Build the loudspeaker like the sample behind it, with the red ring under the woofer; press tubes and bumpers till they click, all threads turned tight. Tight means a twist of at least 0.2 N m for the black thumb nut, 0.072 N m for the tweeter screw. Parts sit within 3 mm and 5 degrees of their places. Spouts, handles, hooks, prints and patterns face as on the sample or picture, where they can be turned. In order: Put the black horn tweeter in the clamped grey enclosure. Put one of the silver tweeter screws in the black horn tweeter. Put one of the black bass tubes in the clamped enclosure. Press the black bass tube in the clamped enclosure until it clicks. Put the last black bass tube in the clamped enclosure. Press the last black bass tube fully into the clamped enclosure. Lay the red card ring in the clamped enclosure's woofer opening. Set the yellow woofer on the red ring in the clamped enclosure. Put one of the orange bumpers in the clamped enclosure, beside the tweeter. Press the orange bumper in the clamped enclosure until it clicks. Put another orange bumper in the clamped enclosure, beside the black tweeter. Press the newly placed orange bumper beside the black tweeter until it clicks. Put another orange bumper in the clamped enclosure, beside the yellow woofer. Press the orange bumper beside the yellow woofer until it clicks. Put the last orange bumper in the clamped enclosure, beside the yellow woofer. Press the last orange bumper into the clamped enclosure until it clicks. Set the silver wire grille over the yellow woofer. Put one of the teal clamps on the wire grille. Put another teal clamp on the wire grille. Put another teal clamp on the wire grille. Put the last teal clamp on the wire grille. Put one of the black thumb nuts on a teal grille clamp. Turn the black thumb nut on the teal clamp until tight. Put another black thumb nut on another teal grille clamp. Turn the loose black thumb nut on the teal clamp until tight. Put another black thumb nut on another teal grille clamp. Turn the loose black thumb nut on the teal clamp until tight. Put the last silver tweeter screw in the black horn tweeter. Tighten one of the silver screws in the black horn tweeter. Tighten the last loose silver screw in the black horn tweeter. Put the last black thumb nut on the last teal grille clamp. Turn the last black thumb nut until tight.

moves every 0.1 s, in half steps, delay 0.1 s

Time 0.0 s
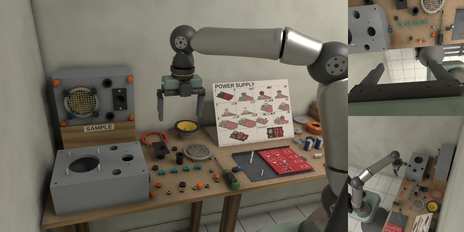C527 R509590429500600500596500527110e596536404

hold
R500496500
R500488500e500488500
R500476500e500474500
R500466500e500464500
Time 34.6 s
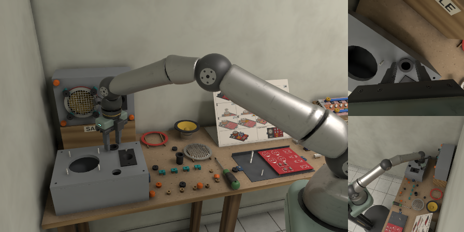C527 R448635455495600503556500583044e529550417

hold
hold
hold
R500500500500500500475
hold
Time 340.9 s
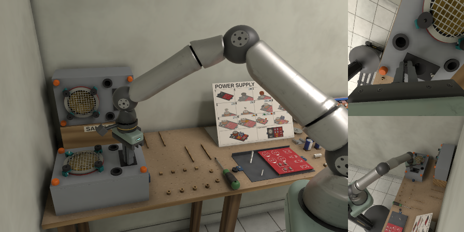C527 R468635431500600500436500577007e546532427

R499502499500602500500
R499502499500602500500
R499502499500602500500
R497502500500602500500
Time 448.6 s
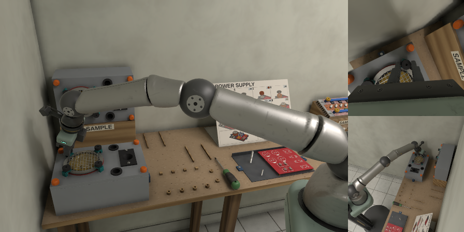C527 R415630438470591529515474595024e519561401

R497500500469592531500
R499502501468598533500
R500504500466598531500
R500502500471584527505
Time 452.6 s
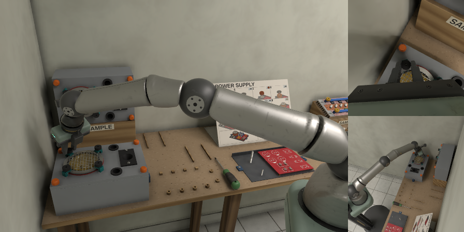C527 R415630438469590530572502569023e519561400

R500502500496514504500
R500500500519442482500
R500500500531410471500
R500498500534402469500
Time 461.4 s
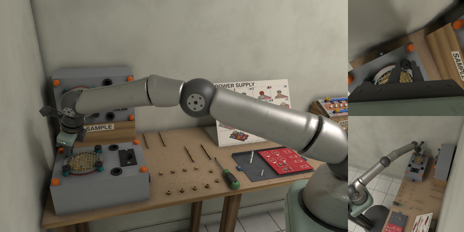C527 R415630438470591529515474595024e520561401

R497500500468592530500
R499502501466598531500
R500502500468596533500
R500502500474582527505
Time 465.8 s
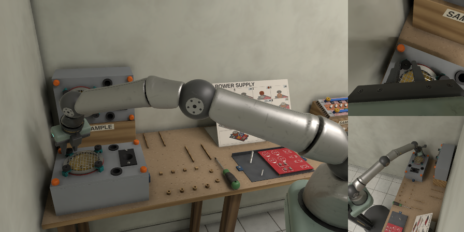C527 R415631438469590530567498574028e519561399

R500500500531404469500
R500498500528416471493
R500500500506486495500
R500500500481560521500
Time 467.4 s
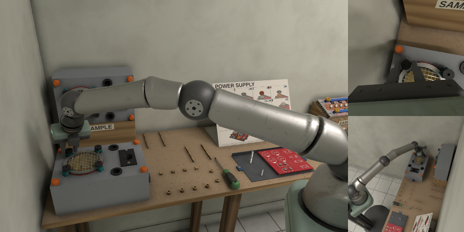C527 R415630438469591529574503567028e519561399

R500502500534404469500
R501500501534404469500
R499500499528416474493
R500500500504486496500
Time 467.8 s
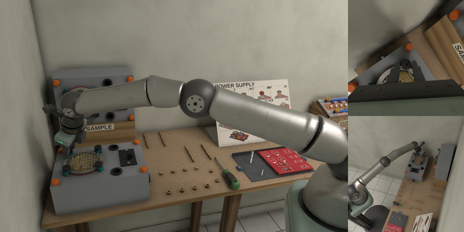C527 R415631438469591529517475595028e519561401

R500500500480560519500
R497500500469592529500
R499500501468598533500
R500502500468598533500
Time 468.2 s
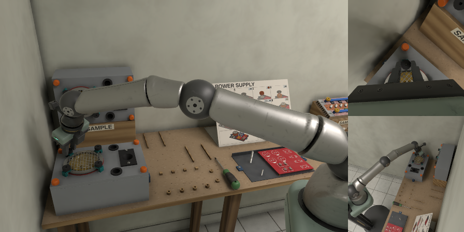C527 R415631438470591530565497576023e519561400

R500500500471584527505
R500500500494514505500
R500500500520440481500
R500500500531410471500
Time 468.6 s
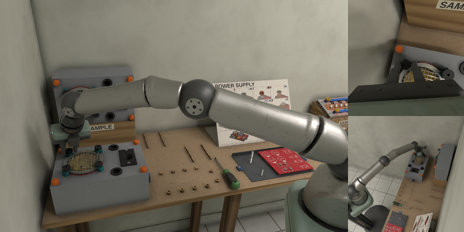C527 R415631438469591529573503568028e519561399

R499500501532404470500
R500498500534402469500
R500500500528416471493
R500502500504486496500
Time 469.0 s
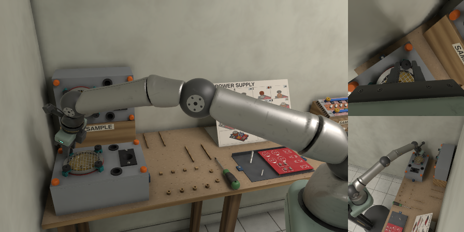C527 R415630438470591529510473596024e519561401

R500502500481560521500
R500502500469592529500
R500502500466598531500
R500504500466598531500
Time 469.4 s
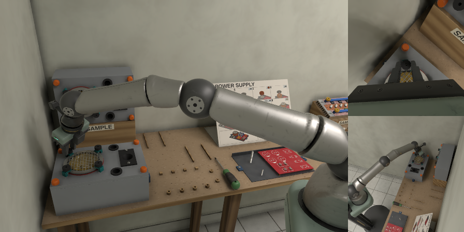C527 R415630438469590530565497576023e519561399

R500504500471584527505
R500502500496514504500
R500500500520440481500e501500513
R500498500529408470500
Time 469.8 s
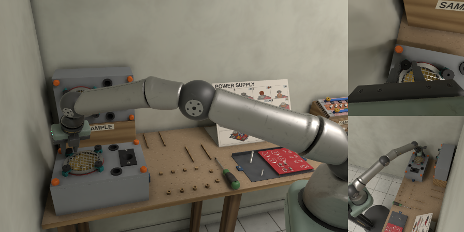C527 R415631438469590530579507561028e519561398

R500498500531404469500
R499500499532404470500
R500500500528416474493
R501498501506486495500
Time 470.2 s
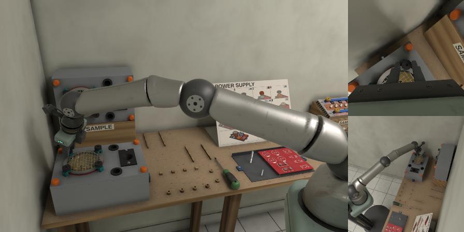C527 R415631438469591529510473596024e520561402

R500500500480560519500
R500500500471592530500
R500502500466598531500
R500502500466596531500
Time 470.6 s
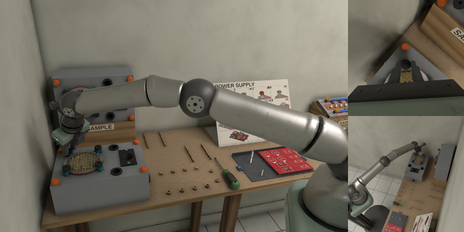C527 R415631438469591529565497576023e519561400

R500500500469590529500
R499498501481556518500
hold
R500500500500504503500
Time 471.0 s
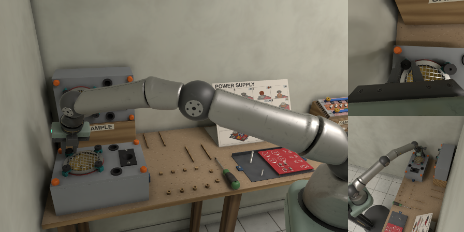C527 R415631438470591529590517541024e519562399

hold
hold
R500500500510468490510
R500500500521436478504
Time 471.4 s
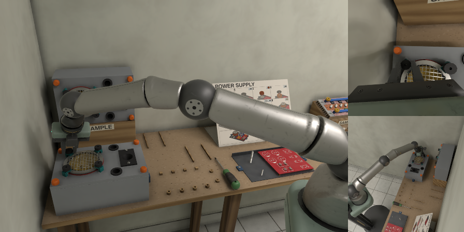C527 R415631438469590530586513550032e519561398

R500500503525426474500
R500502500525424477500
R500500500525424477500
R500498500526426475500
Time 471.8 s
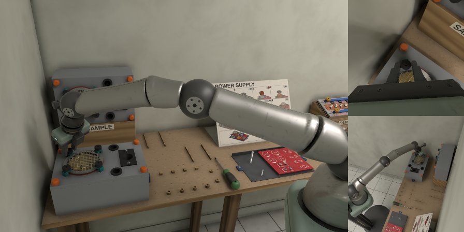C527 R415631438469591529550489586028e519561400

R499502499526426475500
R500500500522430480500
R501500501506454489500
R500498500490482501500
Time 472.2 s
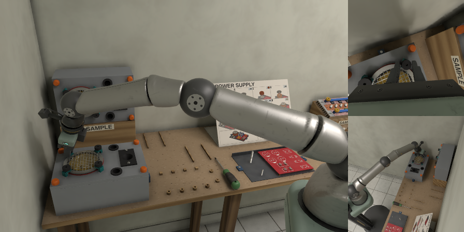C527 R415631438468591527495470595028e520561403

R499502499479494506500
R500500500473496509500
R501502501470494509500
R500500500471494510500
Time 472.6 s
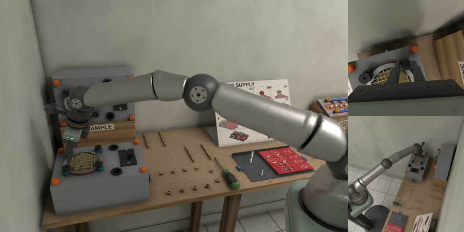C527 R415631438462592508491488599028e523560411

R500500500477496508500
R499500499486498505500
R499498499493498504500
hold
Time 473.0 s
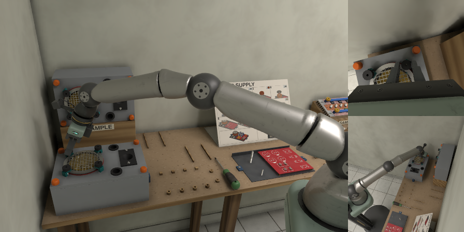C527 R414631438458591496489500599028e525562415

hold
R499500499500500500472
hold
hold
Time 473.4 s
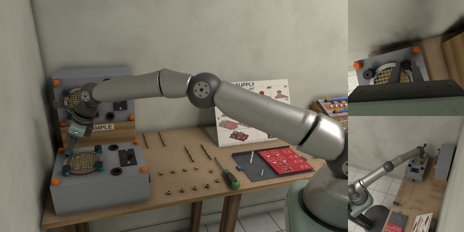C527 R415631438458590495489500599024e525562416

hold
R500500500500502500500
R500500500500516500500
R500500500500530500500
R500500500500536500500e499480487
R500500500500538500500
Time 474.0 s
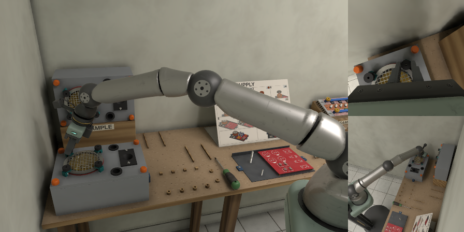C527 R415631438457590502504500600024e525558414

R500500500500538500500
R500500500500536500500
R500500500500536500500
R500500500500536500500
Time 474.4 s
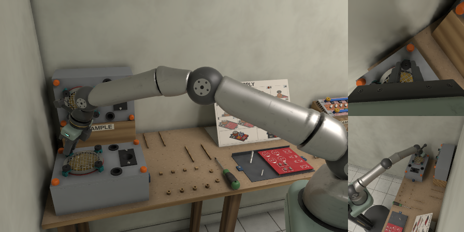C527 R415631438459590512528500596023e524556410

R500500500500522500500
hold
hold
R500500500500512500500
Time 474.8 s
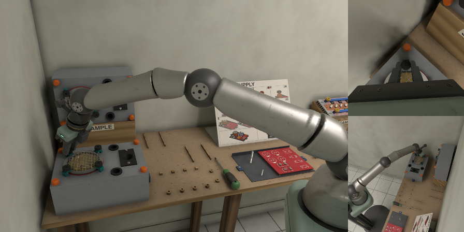C527 R414631438461590519544500590022e522556406

R500500500500524500500
R501500499500530500500
R501500499500528500500
R501500499500518500500
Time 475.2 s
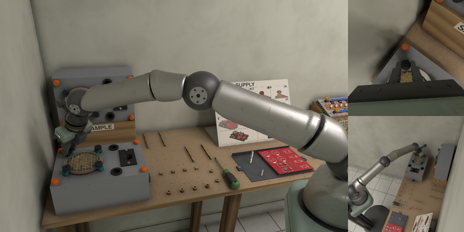C527 R414631438464590524556500583022e521557403

hold
hold
R501500499499502499510
R501500499499502499506
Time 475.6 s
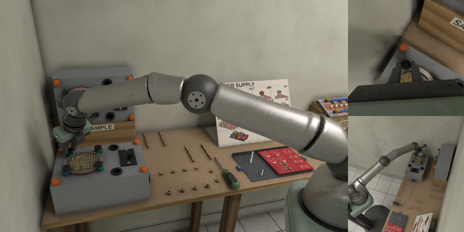C527 R415631438466590527562500579022e520559401

R500500500
hold
R500498500
R501486499
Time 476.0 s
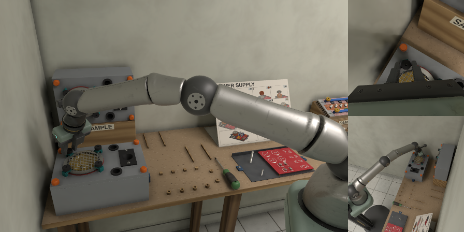C527 R415631438467591526562500578028e520559401

R506470495499498499500
R518448478495496491500
R531434460491494484518
R543432443491494484500
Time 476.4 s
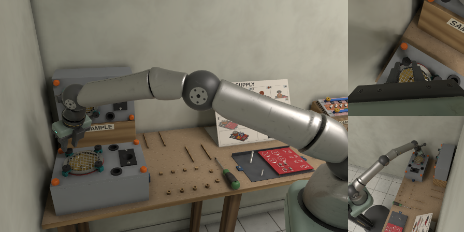C527 R417622435471593523561499579028e522552400

R552440432491494484532
R559446423491494484500
R561456419491494484500
R562462417489494485500
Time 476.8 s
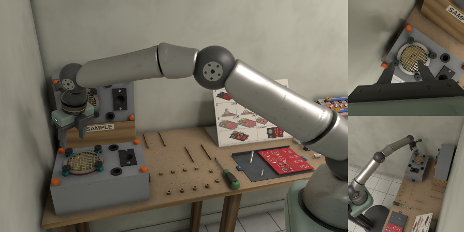C527 R429609419481597515557498582060e529534395

R562470417489494485500
R564478416491494484500
R561488419489492483500
R549502435488492484500
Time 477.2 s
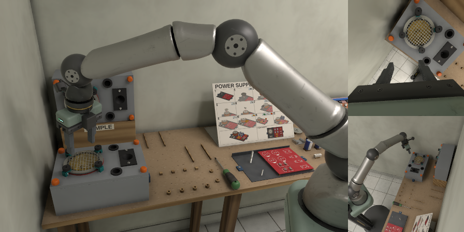C527 R441603403489599508553499585060e535524391

R537516455489494485500
R522520471492496488500
R508518488
R501512499
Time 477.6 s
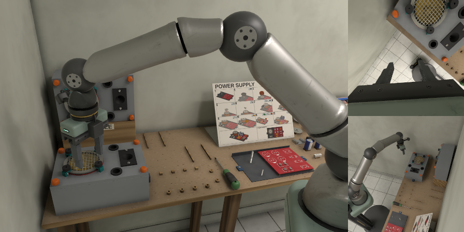C527 R450606391500600500549500587060e537522389

hold
R500500500
hold
hold
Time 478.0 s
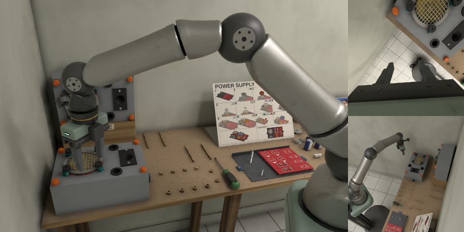C527 R450607391500600500549500587060e537522389

hold
hold
hold
hold
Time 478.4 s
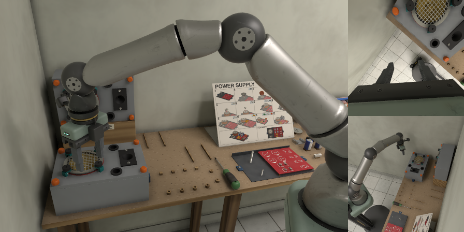C527 R450607391500600500549500587060e537522389

hold
hold
hold
hold
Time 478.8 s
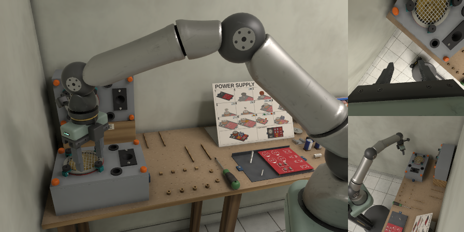C527 R450607391500600500549500587060e537522389

done
